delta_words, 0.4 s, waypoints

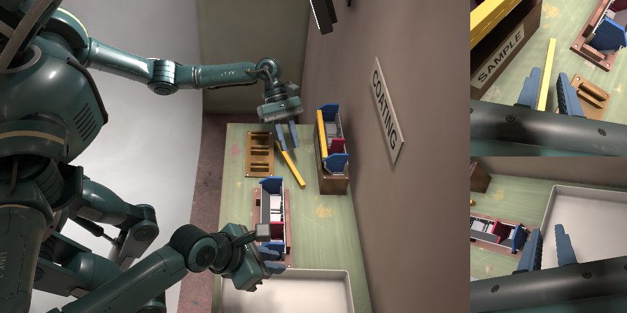R 66 736 423, 67 69 27, 37 0 -93, 19. L 134 825 827, 25 68 -69, -94 1 -33, 24. Base. Camera 891, -1 72 69, 100 1 0

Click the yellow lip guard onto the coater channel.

R away 1 tipaway 0 L right 3 down 47 near 13 tipleft 1
